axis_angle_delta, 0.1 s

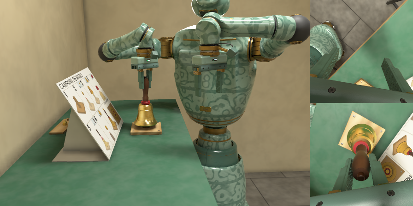R 433 -168 197, 1 -1 -100, 95 -32 1, 29. L 527 143 217, -1 0 -100, 87 -50 -1, 80. Base. Camera 1435 454 417, -84 -48 -24, -49 87 -2

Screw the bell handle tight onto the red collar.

right position: 0.0 0.1 0.0; rotation: 0.02 0.00 -1.00 26.1; gripper: 2.3
left position: 0.0 0.0 0.0; rotation: 0.06 0.95 -0.31 0.1
base: 0.0 0.0 0.0
